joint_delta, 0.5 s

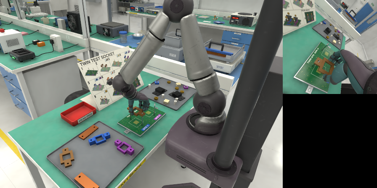R joints -3 28 22 121 -50 63 150, 396 17 101, 0 0 -100, -2 -100 0, 50, tips 16 17 125, 21 81 126, 4 81 125, -12 77 122, -28 77 110. Torso joints 675. Base. Camera -96 616 680, 52 -67 -53, -79 -62 1

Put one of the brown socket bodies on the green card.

R497508496501494494508485t501512499i500492499m500496499r500500500l500500500 B500500500
